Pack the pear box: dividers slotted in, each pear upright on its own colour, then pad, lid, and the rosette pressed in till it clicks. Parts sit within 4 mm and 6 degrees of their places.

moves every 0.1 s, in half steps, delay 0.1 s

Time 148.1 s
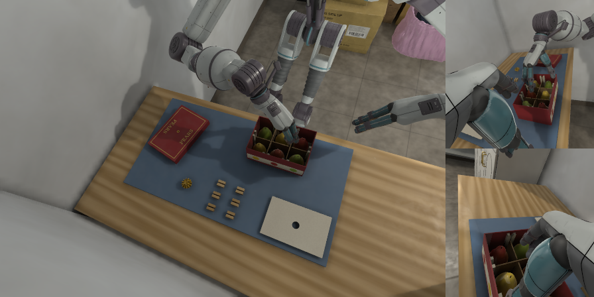C563 R530703361520597511548500412103t522493653i527625655m505608654e435689458 L595671343477594527596517522119t521514652i530370654m506370654e697677407

hold
hold
R500490494500502500500t500502500i500501499m500496500
R500478483499506501500t500505501i500498499m500491500
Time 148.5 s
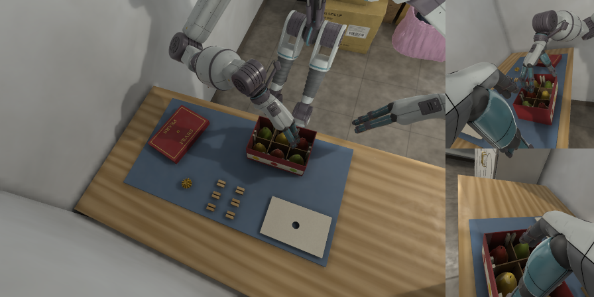C563 R530703361520597511548500412119t521486652i530625655m506630654e435689458 L595671343477594527596517522119t521514652i530370654m506370654e697677407

R501470455500512503500t500508501i500495499m500488500
R501472426500518506500t500510501i500493499m500489500
R502480398498526507500t500511500i500492499m500489500
R500490383498530507500t500511500i500491500m500489500
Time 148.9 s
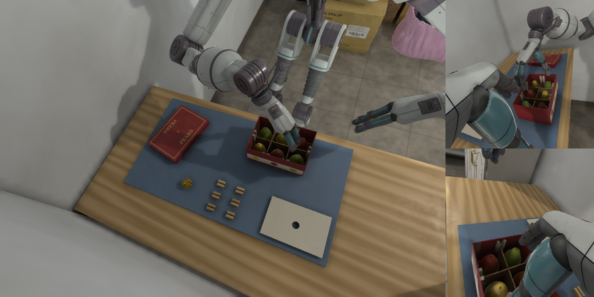C563 R530697353519598510541501409103t522494653i530618655m506618654e438687450 L595671343477594527596517522119t521514652i530370654m506370654e697677407

R499500376498532510500t500511500i500490500m500489500
R499506376498534510500t500511500i500489500m500495500e551480417
R502514376496534510500t500506500i500495500m500495500e555480422
R501520374496534510500t500505500i500495500m500496500
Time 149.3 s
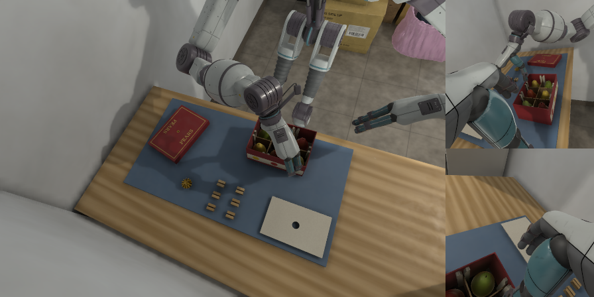C563 R530697328516599507520503402077t522508653i530606655m506605654e448683433 L595671343477594527596517522119t521514652i530370654m506370654e697677407

R500524377496536510500t500500501i500499500m499500500
R500528377496536513500t500504500i500496500m500499500
R500536380496536513500t500501500i500499500m500499500
R502542381496534510500i500499500m500499500e565458429
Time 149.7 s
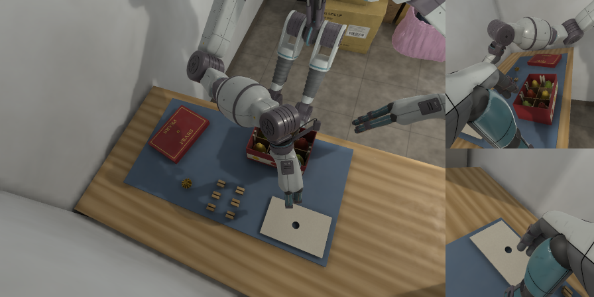C563 R530702302510599503495503400070t522511654i529602655m506603654e461679418 L595671343477594527596517522119t521514652i530370654m506370654e697677407

R503552385496532510500t500506500i500496500m500496500e544424424
R500558391496532510500t500501500i500501500m500499500e537402420
R497568411496528510500e542410431
R497570433496524507500m500501500e546432447
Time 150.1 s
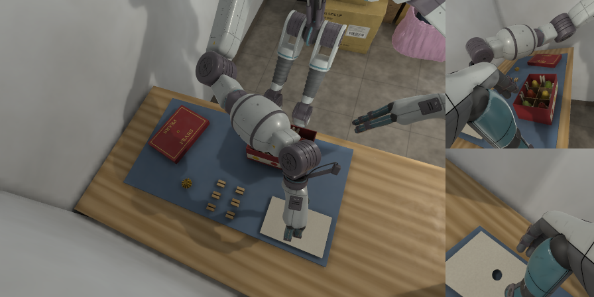C563 R530712279504600501472502404063t522516653i529599655m506600654e473665401 L595671343477594527596517522119t521514652i530370654m506370654e697677407

R498556460496516504500e534454467
R497540483496510504500e517472480
R496520496e504486493
R497508500497502500500e499496499
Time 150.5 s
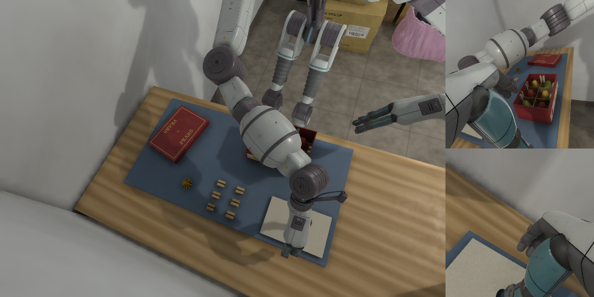C563 R530724269500600499460499408066t522514653i529602655m506601654e481655393 L596671343477594527596517522119t521514652i530370654m506370654e697677407

hold
hold
hold
hold
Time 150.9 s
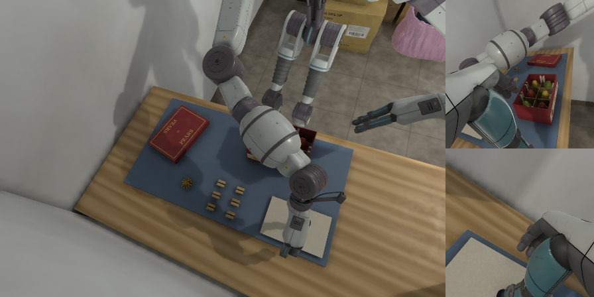C563 R530725269500600498460498409066t522514653i529602655m506601654e481654393 L595671343477594527596517522119t521514652i530370654m506370654e697677407

R500508500
R501520501
R501534501500498500500
R500538500
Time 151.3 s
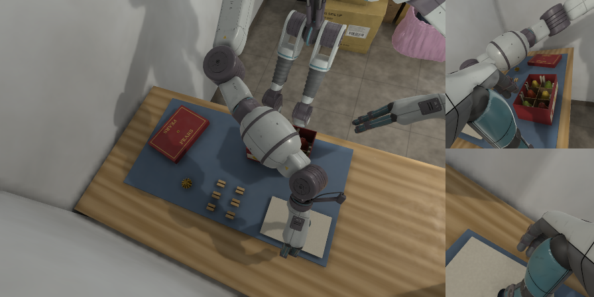C563 R530726269500600498460498409066t522514653i529602655m506601654e481655393 L595671343477594527596517522119t521514652i530370654m506370654e697677407

R500532500
R501520501
R500510500500500500500
hold
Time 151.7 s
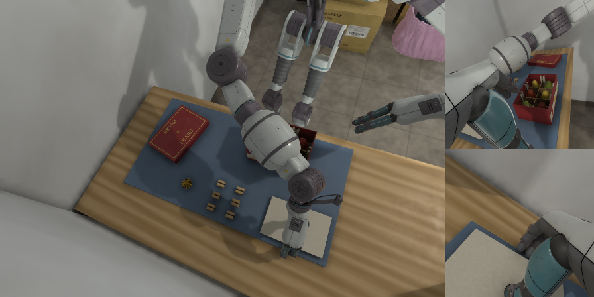C563 R530733269500600498460498408067t521514653i529602655m506601654e483658394 L595671343477594527596517522119t521514652i530370654m506370654e697677407

Rt500504500i500497500m500497500
Rt500506500i500495500m500495500
hold
Ri500495500m500495500
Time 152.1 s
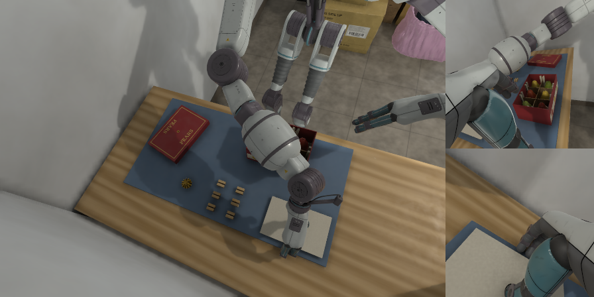C563 R530733269500600499460499408065t521515653i529600655m506600654e483658394 L595671343477594527596517522119t521514652i530370654m506370654e697677407

Ri500495500m500495500
Ri500495500m500495500
Rt500505500i500495500m500495500
Rt500501500i500495500m500501500
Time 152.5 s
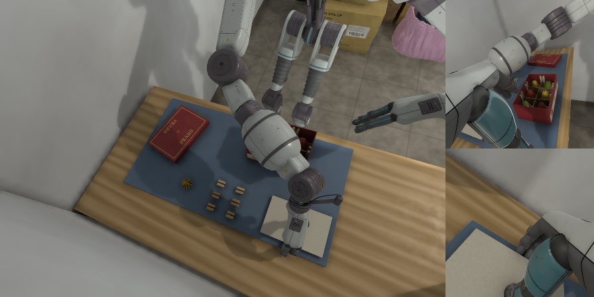C563 R530733269500600499461499408057t521516653i529593655m506593654e483658394 L595671343477594527596517522119t521514652i530370654m506370654e697677407

Rt500503500i500499500m500501500
Rt500507500i500498500m500499500
Rt501512499i500496499m500497499
Ri500495499
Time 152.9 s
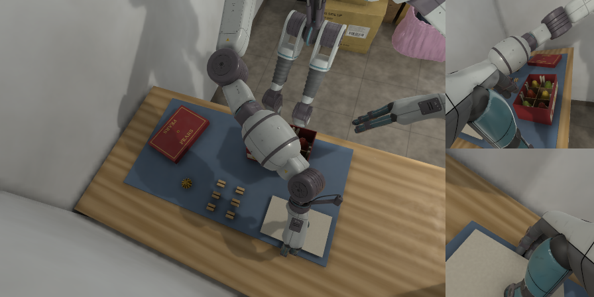C563 R530733269500600499460499408056t521515653i529592655m506592654e484658394 L595671343477594527596517522119t521514652i530370654m506370654e697677407

Rt501513499i500494499m500496499
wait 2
R499498499
R499490499
R500474500
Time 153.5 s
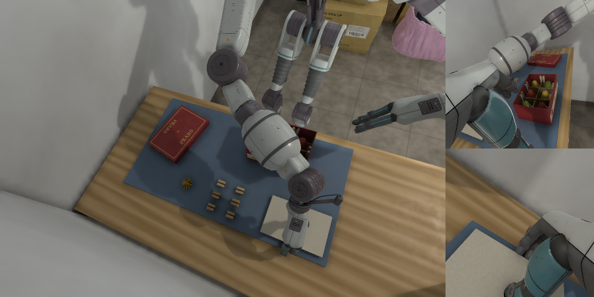C563 R530732269500600499460499408054t521517653i529591655m506591654e483658394 L595671343477594527596517522119t521514652i530370654m506370654e697677407

R500456503e482478495
R500432514e465470498
R498416530499500501500e449468505
R495410555499500501500e428472517
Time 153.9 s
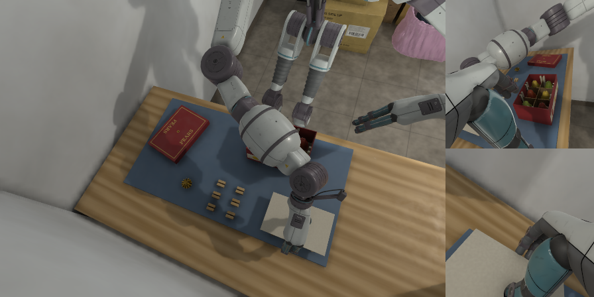C563 R530724270500600498460498408054t521517653i529591655m506591654e479654394 L595671343477594527596517522119t521514652i530370654m506370654e696677407

R495412578499500501500e416476526
R491426597497500503500e410486537
R490440610497500503500e414492544
R490456619497500503500e419498548
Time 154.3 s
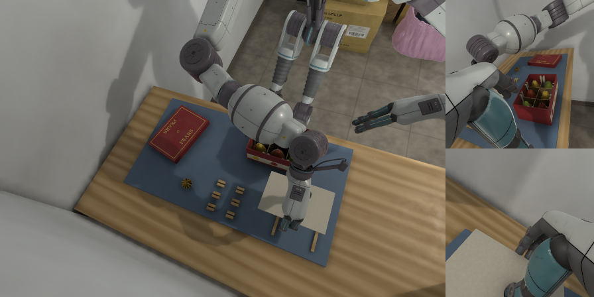C563 R529705287498600494460493408054t521517653i529591655m506591654e463650399 L595671343477594527596517522119t521514652i530370654m506370654e696678407

R491468623e426502550
R490482624500500503500e433506551
R488488626499500504500e438508551
R488498629e443512553
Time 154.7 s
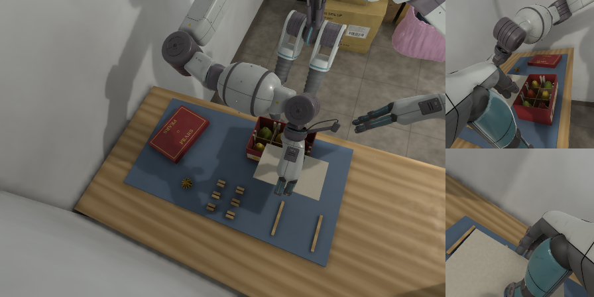C563 R526698312496599490461490409054t521517653i529591655m506591654e447650409 L595671343477594527596517522119t521514652i530370654m506370654e696677408

R490506627500500503500e448516553
R490510616e457516550
R493520602501500501500e467520546
R495524569501500501500e478518532
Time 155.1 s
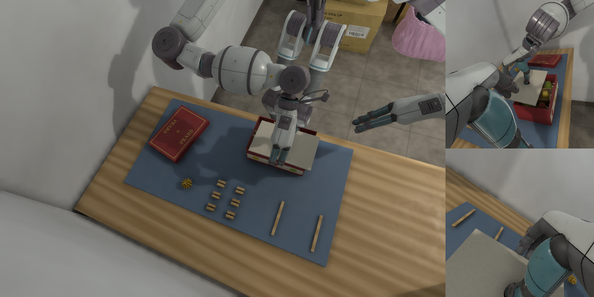C563 R524699337495599488461487409054t521517653i529591655m506591654e436653420 L595671343477594527596517522119t521514652i530370654m506370654e696677407

R499524540
R498516516
hold
R500502500
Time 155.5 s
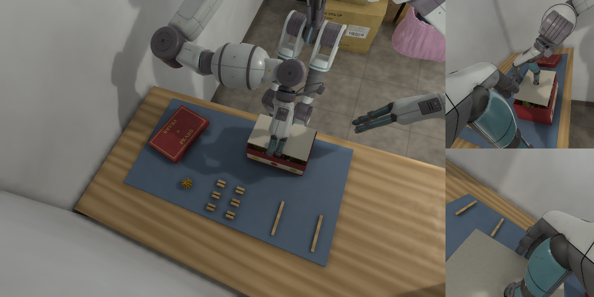C563 R524702344494599488461487409054t521517653i529591655m506591654e433656425 L595671343477594527596517522119t521514652i530370654m506370654e697677407

hold
R500502500
R499510496
R497518491503498500500
R499522493
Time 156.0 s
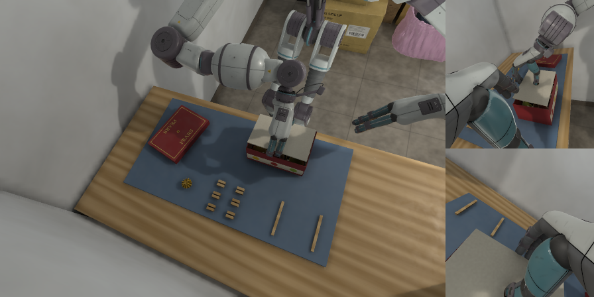C563 R524703344494599489461487409054t521517653i529591655m506591654e433656425 L595671343477594527596517522119t521514652i530370654m506370654e697677407

R500518497
R501514501500500497500
R501510504499500496500
R501508504
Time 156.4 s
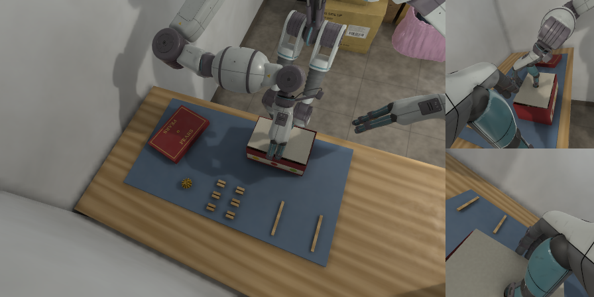C563 R524707343495599490462489408054t521517653i529591655m506591654e433658426 L595671343477594527596517522119t521514652i530370654m506370654e697677407

R500508503
R500506500
hold
hold
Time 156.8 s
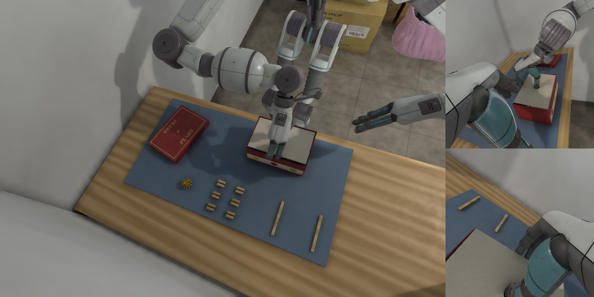C563 R524709344496599489462489408054t521517653i529591655m506591654e433660427 L595671343477594527596517522119t521514652i530370654m506370654e697677407

hold
Rt500506500i500497500m500498500
Rt499500500i500499500m500499500
Rt500499500i500501500m500501500
hold
Rt500499500i500501500m500502500
Ri500501500
Rt500495500i500506500m500505500
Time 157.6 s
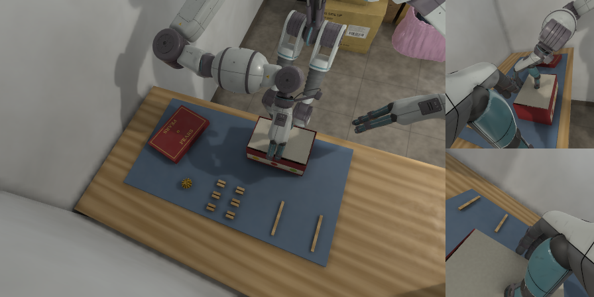C563 R524709344496599489462489408057t521515653i529593655m506593654e433660427 L595671343477594527596517522119t521514652i530370654m506370654e697677407

Ri500509500m500508500
Rt500498500
Rt500501500i500504500
R500492500t500503500
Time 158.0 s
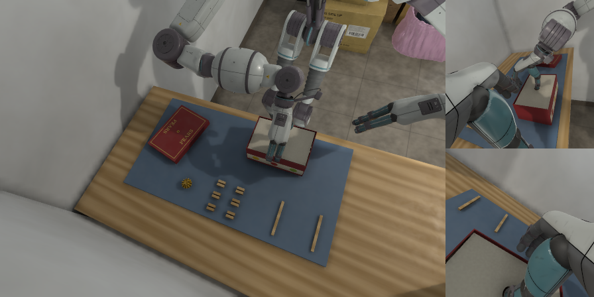C563 R524709344496599489462489408069t521511654i530601655m506600655e433660427 L595671343477594527596517522119t521514652i530370654m506370654e697677407

R500480500e497486494
R500470500e496480493
R500466500e497480491
R501474501t500501500
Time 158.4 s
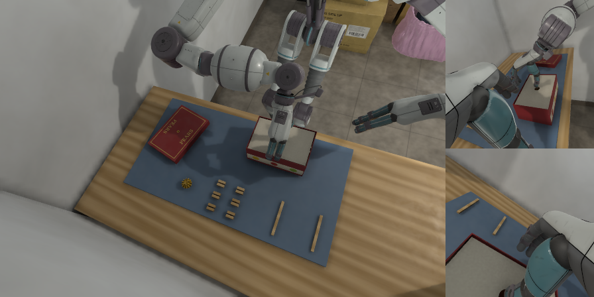C563 R524704344496599489462488408067t521514654i530602655m506601655e432657427 L595671343477594527596517522119t521514652i530370654m506370654e697677407

hold
R500496500
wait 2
Lt500501500i500498499
Lt500509496i500489495m500494497
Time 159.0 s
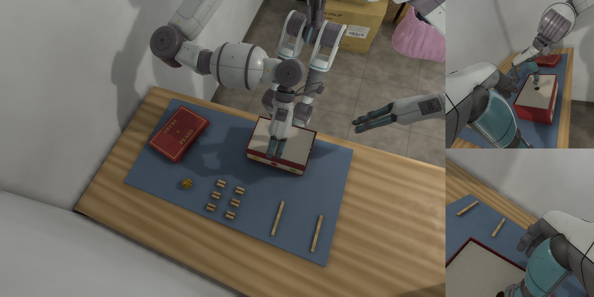C563 R524702344496599489462489408067t521514654i530602655m506601655e432656426 L595671343477594527596517522119t521514652i530370654m506370654e697677407

Lt498518491i500480488m500486491
Lt504527482i500476482m500475483
Lt500522483i500479483m500475481
Lt497513487i500490490m500485486
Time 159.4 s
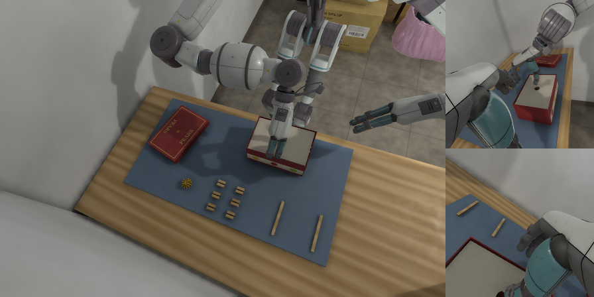C563 R524702344496599489462489408067t521514654i530602655m506601655e432656426 L595671343477594527596517522119t521531644i530353643m506356646e697677407

Lt498507492i500494493m500493492
Lt500502497i500498497m500498497
Lt501501499
hold
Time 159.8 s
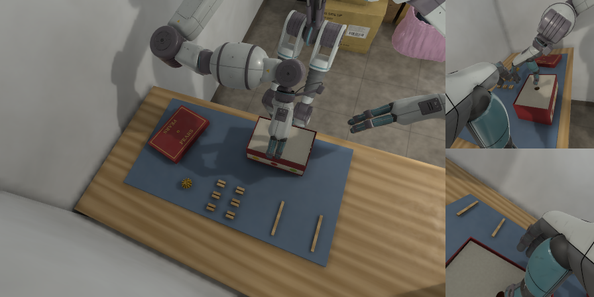C563 R524702344496599489462489408067t521514654i530602655m506601655e432656426 L595671343477594527596517522119t521544631i530341631m506340631e697677407

Re504520507
Re514550517
Re522572526
Re528574529
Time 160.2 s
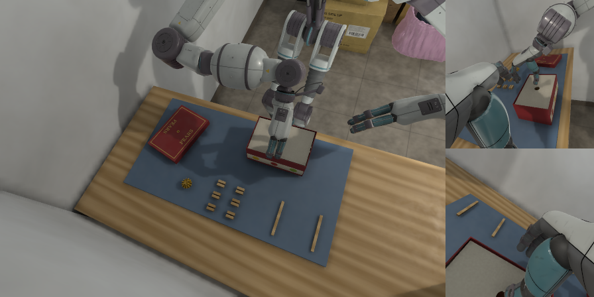C563 R524702344496599490462489408067t521514654i530602655m506601655e433660427 L595671343477594527596517522119t521544630i530340631m506340631e697677407

Re531572529
Re534570529
R501502499e536570529
Re541568527
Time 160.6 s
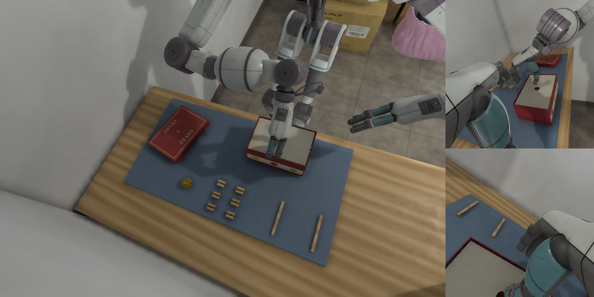C563 R524702344496599490462489408067t521514654i530602655m506601655e439675433 L595671343477594527596517522119t521544630i530340631m506340631e697677407

Re543566528
Re545564529
Re548560529
Re552560528
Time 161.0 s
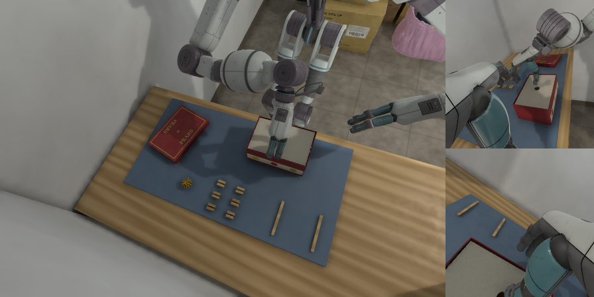C563 R524702344496599490462489408067t521514654i530602655m506601655e448689439 L595671343477594527596517522119t521544630i530340631m506340631e697677407

Re555558528
Re558556528
Re559552526
Re546538519
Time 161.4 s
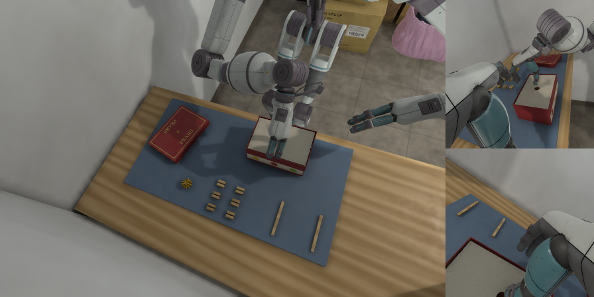C563 R524702344496599490462489408067t521514654i530602655m506601655e459701445 L595671343477594527596517522119t521544630i530340631m506340631e697677407

hold
hold
hold
hold
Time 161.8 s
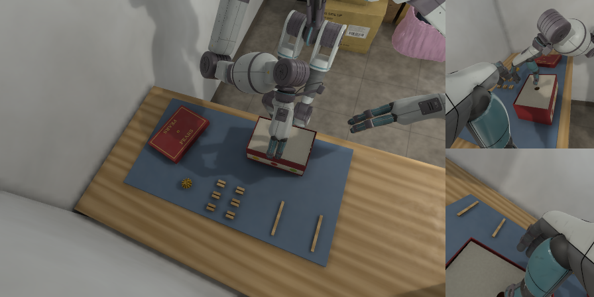C563 R524702344496599489462489408067t521514654i530602655m506601655e465705447 L595671343477594527596517522119t521544630i530340631m506340631e697677407

Rt500498500i499503500m500497499
Rt500491501i497511501m500480490
Rt500481500i495520500m501461469
Rt501476499i494519499m502459451
Rt501481497i495516497m504474452
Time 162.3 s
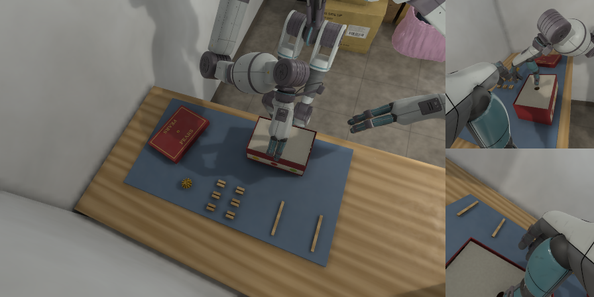C563 R524702344496599489462489408069t521509654i528609656m505589649e465705447 L595671343477594527596517522119t521544630i530340631m506340631e697677407

Rt500489498
Rm500498488
Rm500500496
Ri500501500
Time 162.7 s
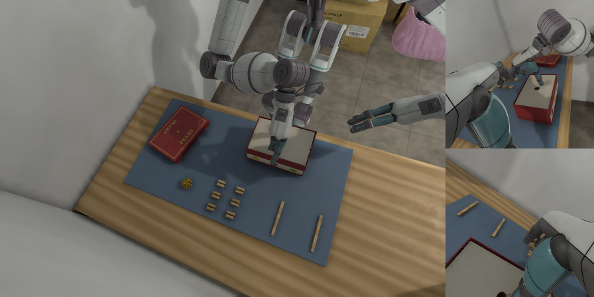C563 R524702344496599489462489408085t521486652i522629653m508554595e465705447 L595671343477594527596517522119t521544630i530340631m506340631e697677407

Rt500505501i499495501 Lt500499500i500501501m500500501
R490496501500498500500t500509502i499490502 L496494499503498500500t500495503i500505504m500504504
R479488501500496500500t500511501i500489501 L487486498506492500500t500493507i500508507m500508507
R446484499501492496500t500511500i500492499 L469476497513484502500t500490510i500510510m500510510
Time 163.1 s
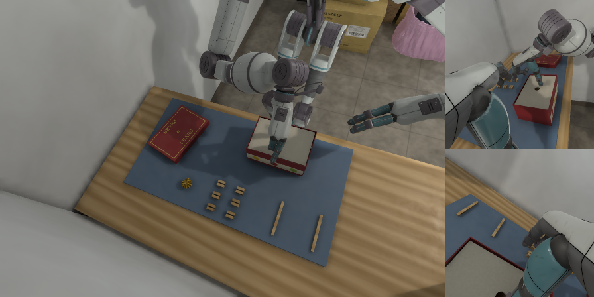C563 R523702344496599489462489408076t522491653i521621655m508554593e465705447 L595670343477593527596517523119t521543631i530342632m506341633e697677407

R415486499502486493500t500511500 L446468496518476502500t500489509i500511510m500511510
R385492497503482492500t500511500i500494499 L419466497525468503500t500488508i500512509m500511509
R370496498502478490500t500506500 L395468501530462505500i500512508m500512508
R363500499503476489500t500505500i500494500e407464574 L385476508532460505500i500511507m500511507
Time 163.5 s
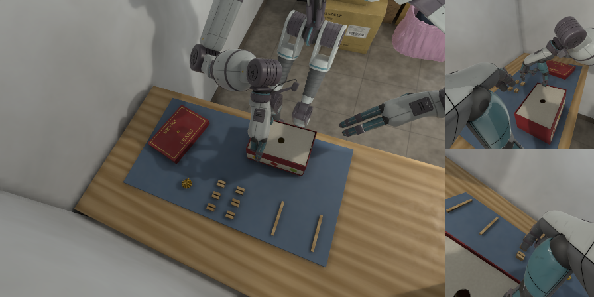C563 R508699344500600491470491405058t522504653i521612654m508554593e454702454 L585664342471589535591514540119t521531642i530355644m506354644e697673400

R363504499503476489500t500501500i500498500e411458572 L381482515531460506500t500497502i500511507m500511507
R363504496503474489500t500511500i501488500m500500497 L382492522527464507500t500498501i500511506m500511505e487474443
R364508498503474489500t500501500i500498500m500500499 L382498528524468507500t500496502i500512504m500512503e480478439
R373510498503476489500t499500500 L389504529520474509500t500494503i500512502m500512501
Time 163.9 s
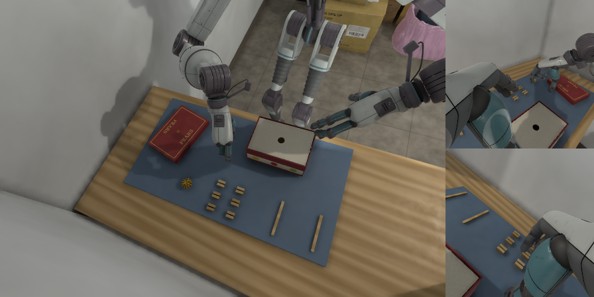C563 R477700343509599494489496401045t522512653i522602655m508554592e436694468 L557660346457579545574503567119t521523646i530370653m506369654e696665387

R385508497502478490500t500497500m500500501 L401506530515480507500t500492505i500510500m500510500e471478442
R397512497502480490500m500500501 L410512531511484506500t500490505i500509500m500510500e467486443
R400512497502482490500i500501500 L415514533507488504500t500489504i500509500m500510500e448518447
R398516498503482492500 L413518534506492506500t500488502i500510500m500511500
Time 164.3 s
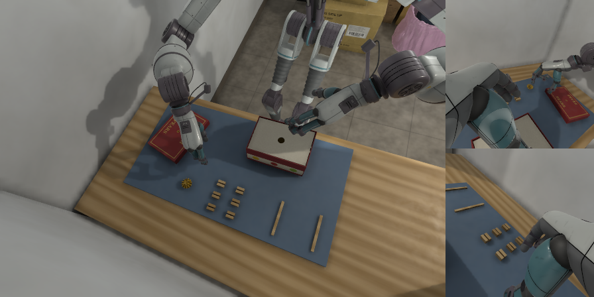C563 R457701343516599498503497400048t522511653i522605654m508554593e426686476 L539661351449573546565497576114t521516651i530382654m506381654e690660374

R391516497502480493500 L408518537503496506500t500490501i500505500m500505500
R380522497502476490500 L397524544500500506500t500491500i500505500m500505500
R371528497503476489500 L392530549496506504500t500491500i500503500m500504500
R369534497503476492500 L389534552491512503500t500490500i500503500
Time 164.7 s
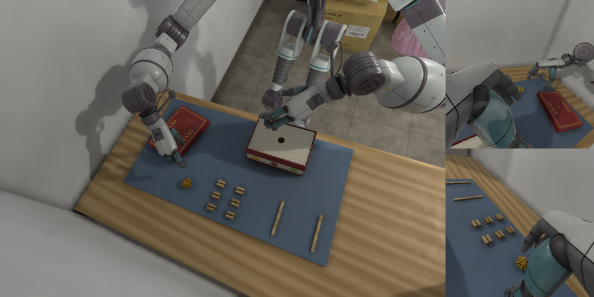C563 R431706343524597503520498402048t522511653i522605654m508554593e421680475 L517666361446570547563498577089t521501653i530392655m506391654e672675366

R377542497503478492500 L393536554486518503500t500498500i500502500m500501500
R391550497502480493500 L397540555480524503500t501487501i500510500m500505500
R419550497501484496500 L399542556477530502500t500498500i500501500m500500501
R455544499501490499500 L400544558473538501500t500496500i500498500
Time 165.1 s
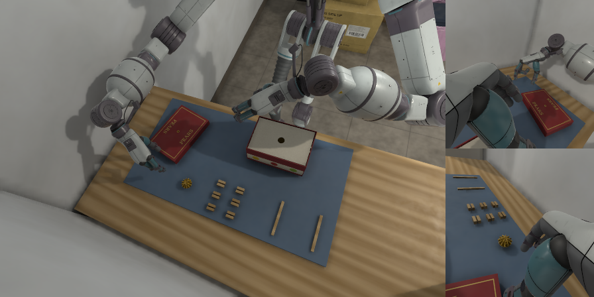C563 R410713342529595508534498406048t522511653i522605654m508554593e420674465 L497673370450573547572505569078t521494654i530396655m506394654e646690362

R482532498 L403546558470542501500m500498500
R494516500501498501500 L410548557467544501500
L417546555467546501500
L426546553466546499500
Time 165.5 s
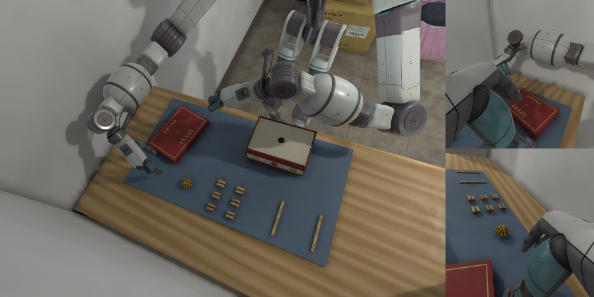C563 R403720342530595511539498408048t522511653i522605654m508554593e421673460 L475685384465584542590518539075t521490654i530394655m506394654e624695358

L431546550466546499500
L434546547466546499500
L438546546466548499500
L443546544466548499500
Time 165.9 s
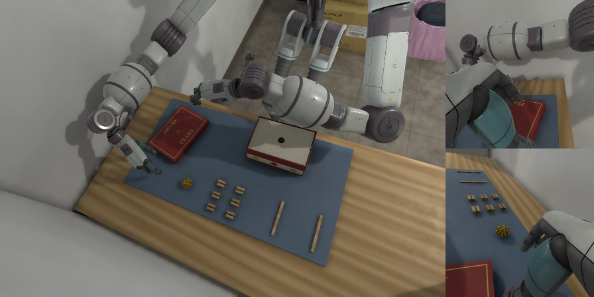C563 R404720342530595511539498408048t522511653i522605654m508554593e421673460 L462694394478593530597522502075t521490654i530394655m506394654e605692353

L447546543469548500500
L450546543469546500500
L453550543467546498500
L456552540467546498500
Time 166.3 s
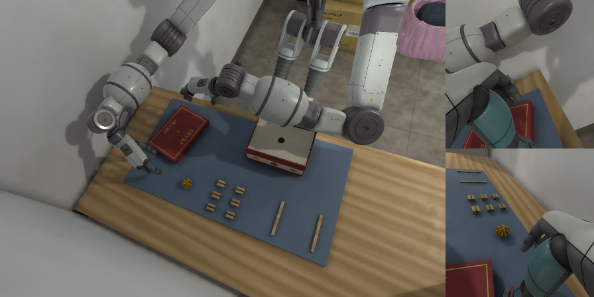C563 R404720342529595511539498408048t522511653i522605654m508554593e421673460 L451704403487598513592517464075t521490654i530394655m506394654e587687350

L461552538467546498500
L467552532469542500500
L477548525475536500500
L488536514482524498500
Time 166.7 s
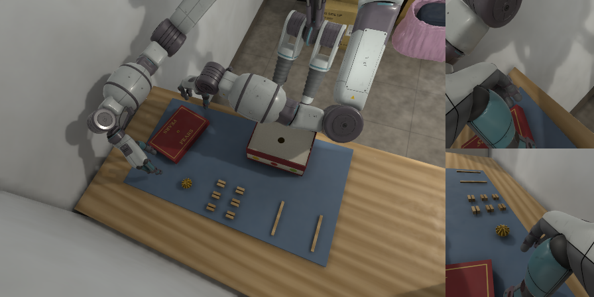C563 R403720342529595511539498408048t522511653i522605654m508554593e421673460 L443716409489599494576504435075t521490654i530394655m506394654e571682350

L497520506490514498500
L500508500
hold
hold
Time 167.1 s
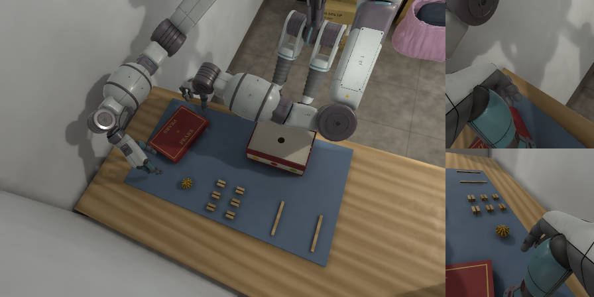C563 R404720342529595511539498408048t522511653i522605654m508554593e421673460 L442719410489599489569499428075t521490654i530394655m506394654e566681351

hold
R501512501 L500512500
R503524500 L500524497
R504538501 L501540496499500499500
R503540500 L500544494
